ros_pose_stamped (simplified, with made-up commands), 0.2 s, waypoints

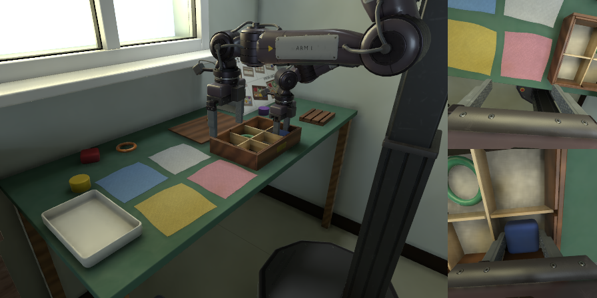R 300 -118 35, 0 0 -100, -7 -100 0, 57. L 308 221 180, 0 0 -100, 0 -100 0, 110. Base. Camera -126 826 482, 53 -72 -45, -81 -59 0
right_pose: {position: {x: 0.2997, y: -0.1180, z: 0.0353}, orientation: {x: 0.999, y: -0.037, z: -0.001, w: 0.002}}
right_gripper: {position: 0.0573}
left_pose: {position: {x: 0.3078, y: 0.2211, z: 0.1799}, orientation: {x: 1.000, y: 0.000, z: -0.001, w: 0.000}}
left_gripper: {position: 0.1100}
base: {forward: 0.0000, left: 0.0000, turn_left: 0.000}

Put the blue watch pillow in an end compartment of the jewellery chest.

right_pose: {position: {x: 0.2990, y: -0.1182, z: 0.0338}, orientation: {x: 0.999, y: -0.032, z: 0.000, w: 0.000}}
right_gripper: {position: 0.0623}
left_pose: {position: {x: 0.3080, y: 0.2215, z: 0.1799}, orientation: {x: 1.000, y: 0.000, z: 0.000, w: 0.000}}
base: {forward: 0.0002, left: 0.0002, turn_left: 0.000}
